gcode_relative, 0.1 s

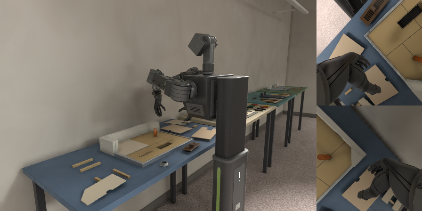R 533 -86 135, -70 -11 -71, 70 11 -71, 61, tips 13 3 105, 17 76 106, 4 76 105, -10 77 102, -23 78 91. L 346 -113 137, 79 11 -60, 60 10 80, 62, tips 13 -2 105, 17 -76 105, 4 -77 105, -11 -77 102, -24 -79 90. Base. Camera -722 1079 527, 73 -66 -19, -67 -74 -2

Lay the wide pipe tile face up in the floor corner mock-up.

T1 G91 G1 X-0.1 Y0.3 Z0.1
T2 G91 G1 X0.0 Y0.3 Z0.1
M100 (base) 6.6 -16.5 -1.0
